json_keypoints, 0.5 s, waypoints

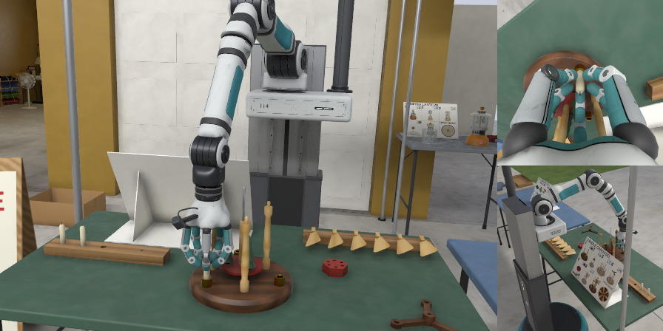R 631 -116 89, 1 -1 -100, -98 -18 -1, 25, tips 0 -21 146, 19 -7 146, 12 16 146, -12 16 146, -19 -6 146. Base. Camera 1560 106 529, -97 -14 -22, -15 99 3
{"arm": {"points": [629.3, -115.3, 209.2, 652.8, -112.1, 89.5, 608.9, -120.2, 89.0], "thumb": [0.0, -20.8, 146.2], "index": [19.3, -6.5, 146.4], "middle": [11.6, 16.1, 145.8], "ring": [-11.8, 16.5, 146.0], "little": [-18.7, -6.3, 146.2]}, "base": [0.0, 0.0, 0.000]}

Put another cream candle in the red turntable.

{"arm": {"points": [629.6, -115.8, 224.6, 653.9, -112.5, 104.9, 608.5, -120.9, 104.3], "thumb": [0.0, -21.8, 146.5], "index": [20.9, -6.6, 147.0], "middle": [12.6, 17.8, 146.6], "ring": [-13.0, 17.1, 146.7], "little": [-21.1, -6.6, 146.6]}, "base": [0.1, 0.0, 0.000]}
